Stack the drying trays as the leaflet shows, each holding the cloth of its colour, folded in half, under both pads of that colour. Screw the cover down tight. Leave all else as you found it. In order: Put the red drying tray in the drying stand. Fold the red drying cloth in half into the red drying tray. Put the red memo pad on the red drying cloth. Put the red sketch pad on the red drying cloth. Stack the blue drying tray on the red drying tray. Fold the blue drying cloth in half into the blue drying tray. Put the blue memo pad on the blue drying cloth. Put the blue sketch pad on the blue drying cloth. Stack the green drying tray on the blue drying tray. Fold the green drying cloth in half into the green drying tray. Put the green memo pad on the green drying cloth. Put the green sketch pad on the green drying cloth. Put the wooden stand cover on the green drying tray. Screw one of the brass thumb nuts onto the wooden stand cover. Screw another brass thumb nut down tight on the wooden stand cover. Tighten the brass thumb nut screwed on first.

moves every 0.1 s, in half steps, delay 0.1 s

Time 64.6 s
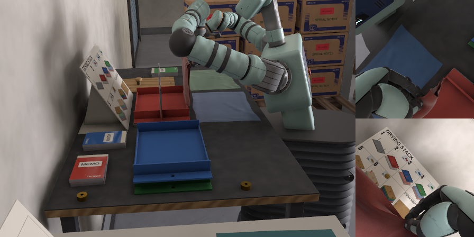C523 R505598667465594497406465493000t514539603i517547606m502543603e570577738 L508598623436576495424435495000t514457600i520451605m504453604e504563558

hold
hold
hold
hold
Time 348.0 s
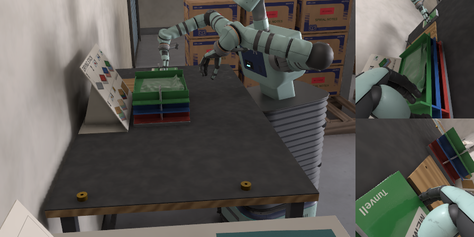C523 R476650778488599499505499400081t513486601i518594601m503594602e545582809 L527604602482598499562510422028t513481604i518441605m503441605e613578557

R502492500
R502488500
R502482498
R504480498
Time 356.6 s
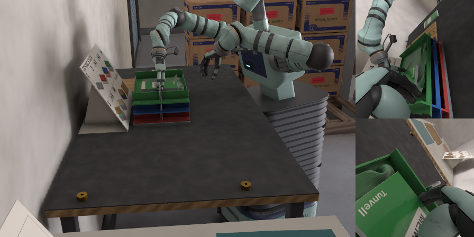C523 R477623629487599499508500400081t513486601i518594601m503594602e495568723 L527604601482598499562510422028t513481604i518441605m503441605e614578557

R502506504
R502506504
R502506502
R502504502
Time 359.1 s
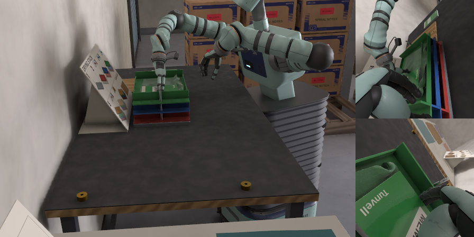C523 R477627629487599499508500400081t512484599i517597600m503596601e494570723 L527604601482598499562510422028t513481604i518441605m503441605e614578557

Rt499496498m500502499
R502498502t500498499
hold
Rm500501500
hold
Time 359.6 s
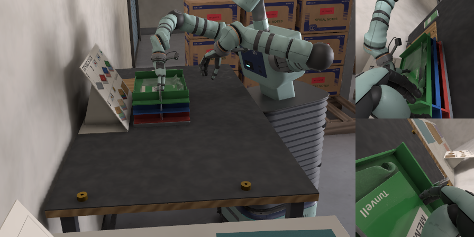C523 R477627629486599499508500400081t512479597i517600598m503600599e494570723 L527604601482598499562510422028t513481604i518441605m503441605e614578557

hold
R502492502
R502488502
R502482504
R502476504
R501470506
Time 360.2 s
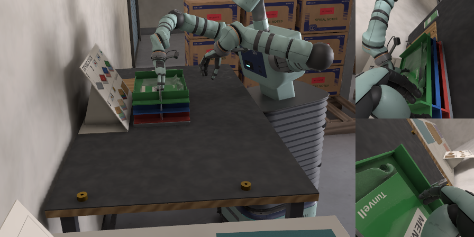C523 R477625629486599499508500400081t512479597i517600598m503600599e495569724 L527604601482598499562510422028t513481604i518441605m503441605e614578557

R503464510
R502458518
R501454528
R501448538
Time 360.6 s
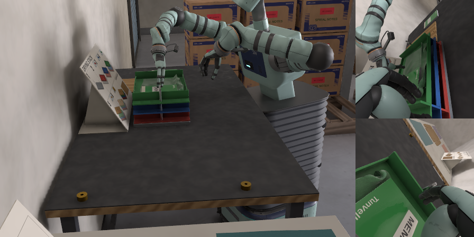C523 R477617632486599498508500400081t512479597i517600598m503600599e495565727 L527604601482598499562510422028t513481604i518441605m503441605e614578557

R500446548t501499499i500501500m500501499
R499452560e508478549
R500462570
R500472581
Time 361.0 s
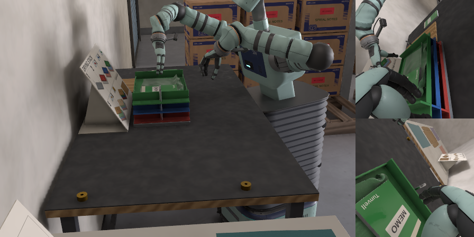C523 R477607643486599498508499400081t513478597i517601598m503601599e497560740 L527604601482598499562510422028t513481604i518441605m503441605e614578557

R500478589
R499484593
R499486595502500500500
R499488597e523506577
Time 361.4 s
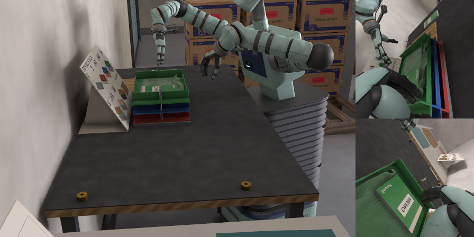C523 R476603662486599498508499400081t513478597i517601598m503601598e500561758 L527604601482598499562510422028t513481604i518441605m503441605e614578557

R499490597t499499499i500501499m500501499e527506574
R501492597e532510572
R501496597
R499500595502500498500
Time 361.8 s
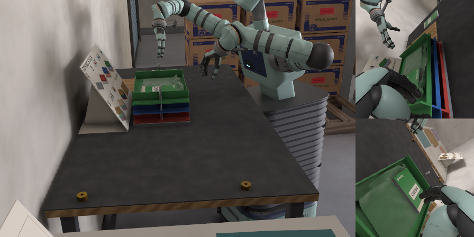C523 R476601683486599498508499400081t512478596i517601597m503602598e508563776 L527604601482598499562510422028t513481604i518441605m503441605e614578557

R499502595t501499500m500501500
R499504597
R499506597502500498500
R499508595
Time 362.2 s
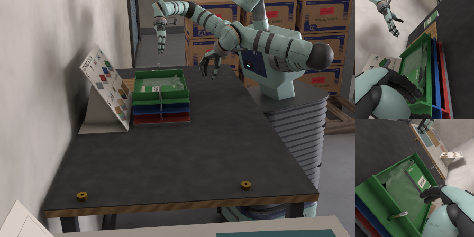C523 R476602704486599499508500400081t513477596i517602597m503603598e518568790 L527604601482598499562510422028t513481604i518441605m503441605e614578557

R499510593502500498500
R499514593
R499518591
R500522587
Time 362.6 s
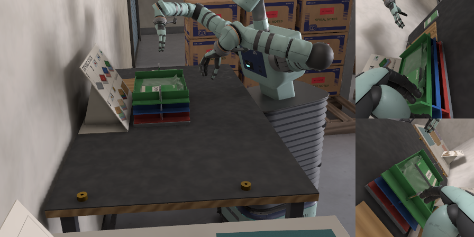C523 R475605724487599499508500400081t513477596i517602597m503603598e529573799 L527604601482598499562510422028t513481604i518441605m503441605e614578557

R500526587
R500530585
R500532583e532516518
R500530583e528518515
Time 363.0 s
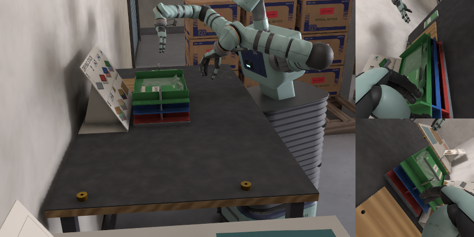C523 R475612743487599499508500400081t513477596i517602597m503603598e538576805 L527604602482598499562510422028t513481604i518441605m503441605e614578557

R500530581
R501532575
R504534569
R505538561
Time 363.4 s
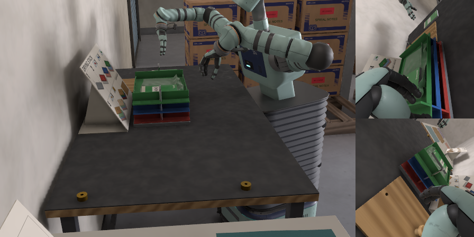C523 R474620761487599499508500400081t513477596i517602597m503603598e544579808 L527604602482598499562510422028t513481604i518441605m503441605e614578557

R506540553
R506540547
R507540543
R508538537
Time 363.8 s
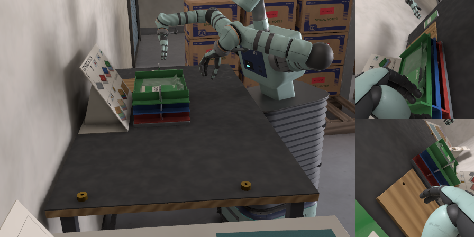C523 R475629772487599499508500400081t513477596i517602597m503603598e547580809 L527604602482598499562510422028t513481604i518441605m503441605e613578557

R506532531
R505520523
R504512515
R503504506
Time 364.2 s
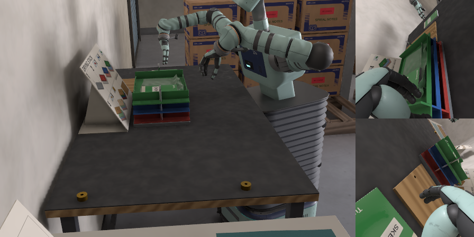C523 R476636779487599499508500400081t513477596i517602597m503603598e548580809 L527604602482598499562510422028t513481604i518441605m503441605e613578557

hold
hold
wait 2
R502496498
R502496496e494504499
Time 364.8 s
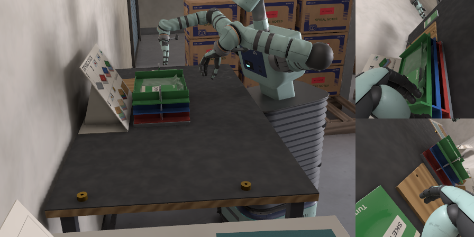C523 R476637779487599500508501400081t513477596i517602597m503603598e548580809 L527604602482598499562510422028t513481604i518441605m503441605e613578557

Re494504499
hold
R502496498
hold
R502500500
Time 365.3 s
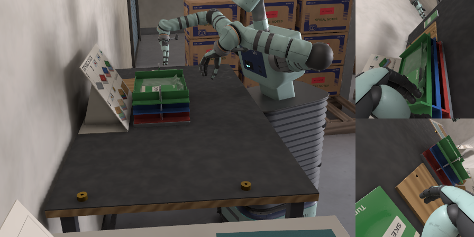C523 R476637779487599500508501400081t513477596i517602597m503603598e548581809 L527604602482598499562510422028t513481604i518441605m503441605e613578557

R502504500
R502506498
R500506498
R500506498
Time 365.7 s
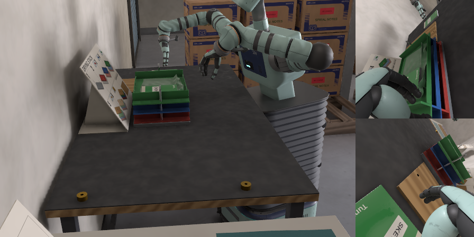C523 R476639779487599499508501400081t513477596i517602597m503603598e547581809 L527604602482598499562510422028t513481604i518441605m503441605e613578557

R502508500500500498500
R502508500
R502508498
R502508498
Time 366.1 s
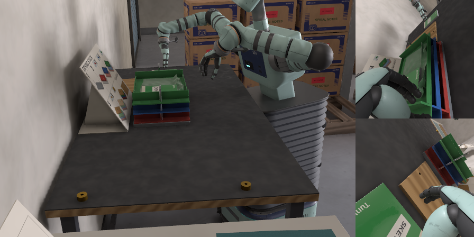C523 R476641778488599500508501400081t513477596i517602597m503603598e546581809 L526604602482598499562510422028t513481604i518441605m503441605e613578557

R502508500
R502508500
R500506498
R500506498
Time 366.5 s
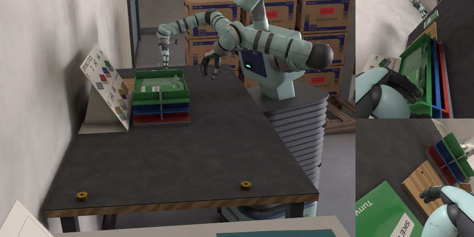C523 R476644778488599500508500400081t513477596i517602597m503603598e546581808 L527604602482598499562510422028t513481604i518441605m503441605e613578557

R502508500
R502508500
R502508498
R502508498
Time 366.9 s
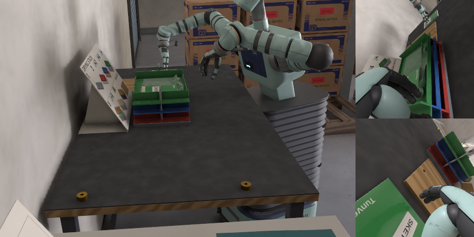C523 R476646778488599500508500400081t513477596i517602597m503603598e545581808 L527604602482598499562510422028t513481604i518441605m503441605e613578557

R502508500
R502506500
R502506500
R502508500
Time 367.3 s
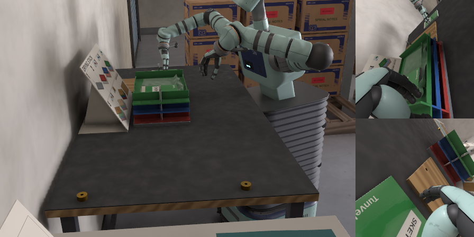C523 R476649778488599500508500400081t513477596i517602597m503603598e544580808 L527604602482598499562510422028t513481604i518441605m503441605e613578557

R502508498
R502506498
R502506500
R502508500
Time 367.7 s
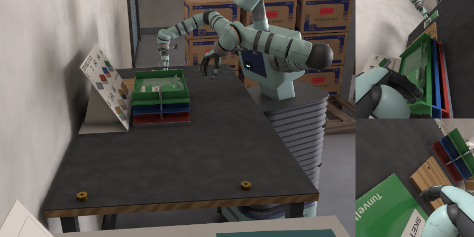C523 R476651778488599500508500400081t513477596i517602597m503603598e543580808 L527604602482598499562510422028t513481604i518441605m503441605e613578557

R502508498
R502504498
R504500500
R504498500
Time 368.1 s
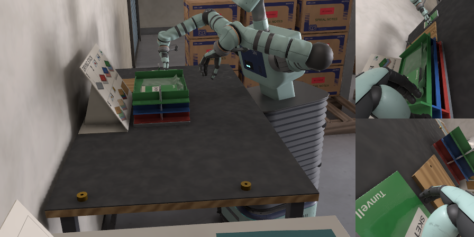C523 R476653778488599500508500400081t513477596i517602597m503603598e542580807 L526604602482598499562510422028t513481604i518441605m503441605e613578557

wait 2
Rt500503502i500497502m500496502
Rt500504502m500498501
Rt500501500i500499501
Rt500502501i500498500m500499500
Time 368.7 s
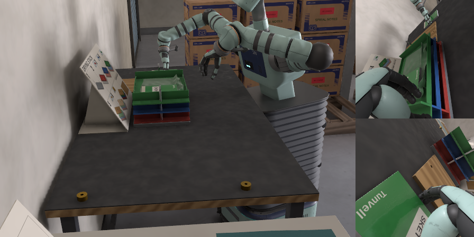C523 R476653778488599500508501400081t513479597i517599598m503600599e542580807 L527604602482598499562510422028t513481604i518441605m503441605e613578557

Rt500508503i500493502m500496501
Rt500515505i500489504m500493502
Rt500516505i500490504
R502496498498498500500t500511504i500493503
Rt501513504i500490503m500497501
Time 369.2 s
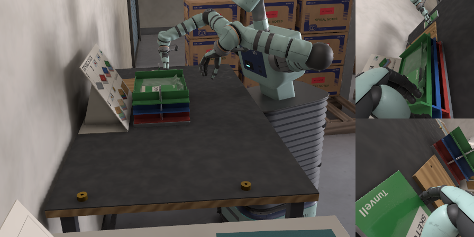C523 R476653778488599499509500400081t513486600i518595600m503595600e542581808 L527604602482598499562510422028t513481604i518441605m503441605e613578557

R502498500500500500500t501515504i500487504m500496501
R502498500t501516504i499486504m500494502
Rt500517504
Ri499486505m500494502
Rt501519504i499485505
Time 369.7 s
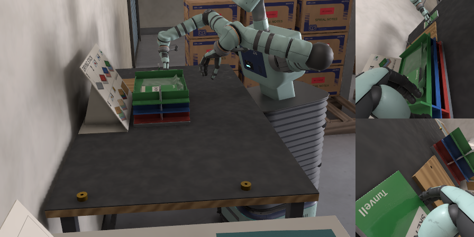C523 R476653778488599499509500400081t513486601i517594601m503594601e542581808 L527604601482598499562510422028t513481604i518441605m503441605e613578557

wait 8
R502498500
R502496500
R502492500
R502490500
R502486498
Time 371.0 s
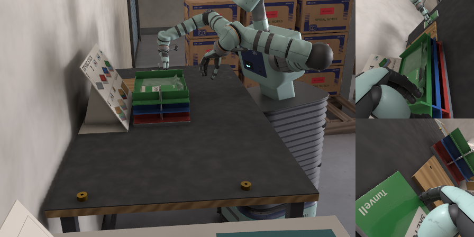C523 R476652778489599499509500400081t514487601i517595601m503595601e543581808 L526604602482598499562510422028t513481604i518441605m503441605e613578557

R502482498
R504482498t499517503i500483504m500493501
R502482500
R502484500
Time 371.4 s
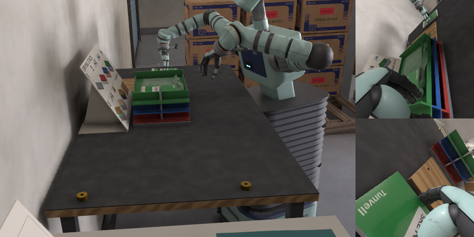C523 R476649778488599499509500400081t514487601i518594601m503595601e544581808 L527604602482598499562510422028t513481604i518441605m503441605e613578557

R502488498
R502490498
R502490500
hold
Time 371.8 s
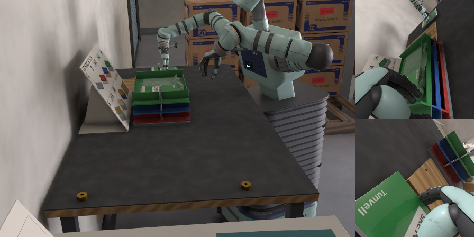C523 R476647778488599499509500400081t514487602i518594601m503595601e544581808 L526604602482598499562510422028t513481604i518441605m503441605e613578557

hold
hold
R502492496t498516503m501492502
R503486494
R503478494
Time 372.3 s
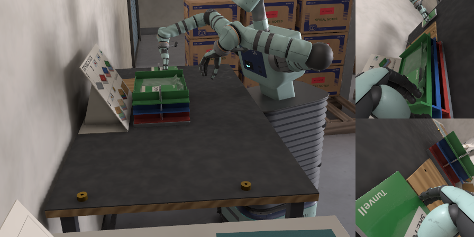C523 R476646778488599499509500400081t513487602i518594601m504595601e545581808 L526604602482598499562510422028t513481604i518441605m503441605e613578557

R501470492
R500464486
R500458484
R500454482e504506502
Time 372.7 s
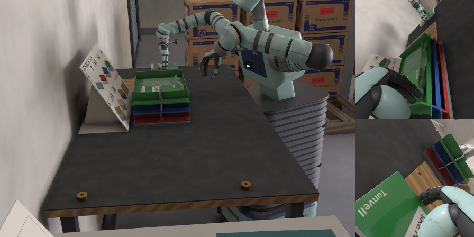C523 R475639775488599499509500400081t513486601i518594601m504594602e546580808 L526604602482598499562510422028t513481604i518441605m503441605e613578557

R503452478e502506502
R501450474e494494497
R502452468
R501452460
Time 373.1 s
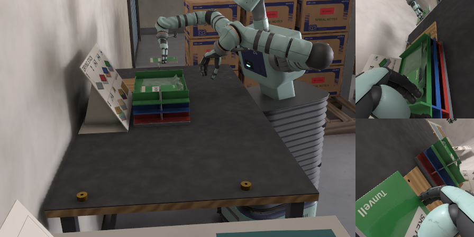C523 R475630770488599499509500400081t513486601i518594601m504594602e546580808 L527604602482598499562510422028t513481604i518441605m503441605e613578557

R501452454
R502452450
R502452446t500516503i499483505
R502454446
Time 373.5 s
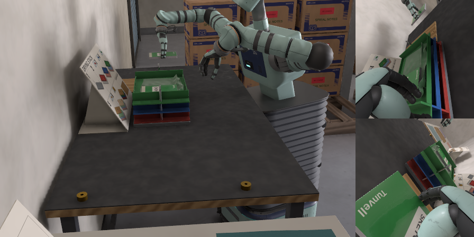C523 R475620759488599499509500400081t513486601i518594601m504594602e543579807 L527604602482598499562510422028t513481604i518441605m503441605e613578557

R502454446
R503454444
R503456442
R503462440
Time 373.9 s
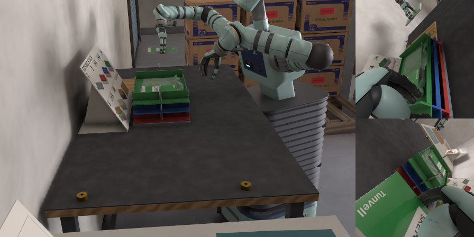C523 R475610746488599499509500400081t513486601i518594601m504594602e538576805 L526604602482598499562510422028t513481604i518441605m503441605e613578557

R504466436
R504470432
R503474428498502502500
R503476426
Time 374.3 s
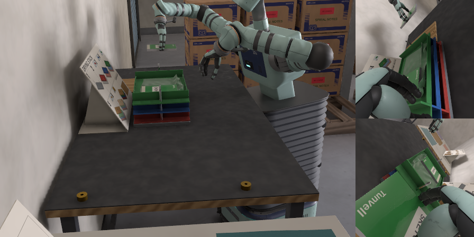C523 R475605731488599499508500400081t513486601i518594601m504594602e530573801 L526604602482598499562510422028t513481604i518441605m503441605e614578557

R503478426
R503480426
R503482424
R503484424e459476457
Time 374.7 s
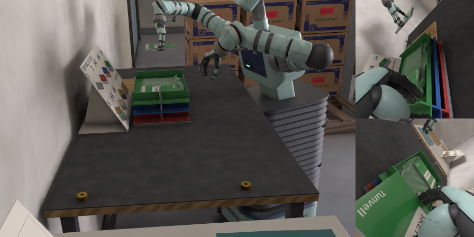C523 R475601714488599499508500400081t513486601i518594601m504594602e521570793 L527604601482598499562510422028t513481604i518441605m503441605e614578557

R503488426
R503490428t500515503i499482505m499493502
R503492428
R503496428
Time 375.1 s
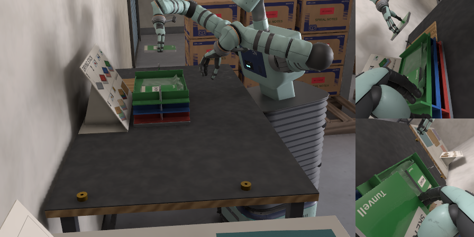C523 R475599698488599499508500400081t514486601i518594601m503594602e513565783 L527604601482598499562510422028t513481604i518441605m503441605e614578557

R503498428
R502498430
R502500432
R504502436
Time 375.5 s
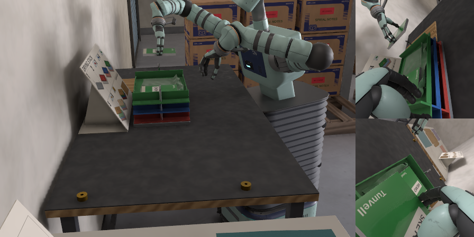C523 R475600682488599499508500400081t514486601i518594601m503594602e506562771 L527604601482598499562510422028t513481604i518441605m503441605e614578557

R503504440e478488447
R502508446
R502508450
R501512454
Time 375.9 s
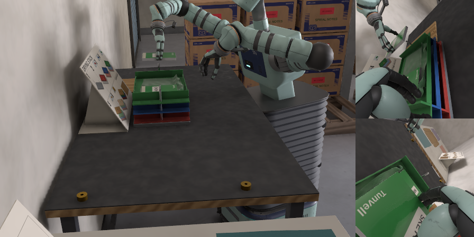C523 R475602669488599499508500400081t514486601i518594601m503594602e501560761 L527604601482598499562510422028t513481604i518441605m503441605e614578557

R501516460
R502518466
R503522474t498515503i499482504m501494501
R502526482
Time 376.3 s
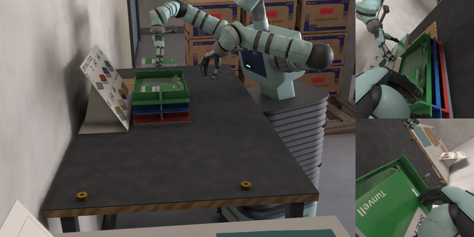C523 R475607660488599499508500400081t514486601i517594602m503594602e499562753 L527604601482598499562510422028t513481604i518441605m503441605e614578557

R501528488
R500530496500502500500
R502530498
R502528500e495508493
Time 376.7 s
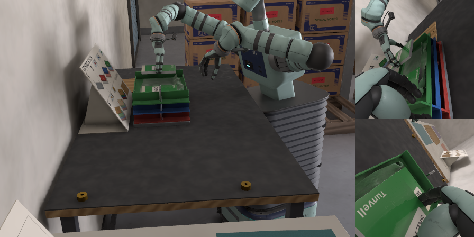C523 R475614658488599499507500400081t513485601i517593602m504593602e497564752 L527604601482598499562510422028t513481604i518441605m503441605e614578557

R502524500
R502520502
R502516502
R502510502
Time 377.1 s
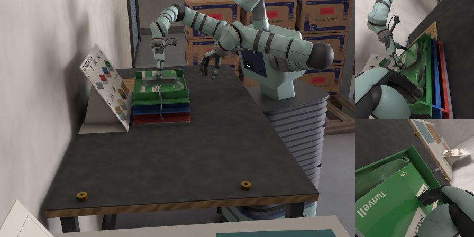C523 R475620658488599499507500400081t513485601i517593602m504593602e496566751 L527604601482598499562510422028t513481604i518441605m503441605e614578557

R502504502
hold
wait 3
R502498504
hold
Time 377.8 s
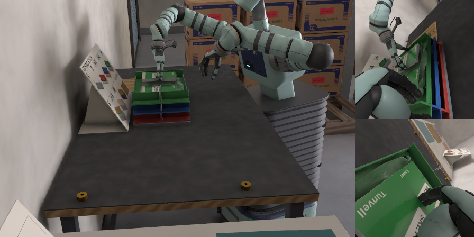C523 R475621658488599499507500400081t513485601i517593602m504593602e496566751 L527604601482598499562510422028t513481604i518441605m503441605e614578557

hold
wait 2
R502498502
R502500502
R502502502t500516503m500494501
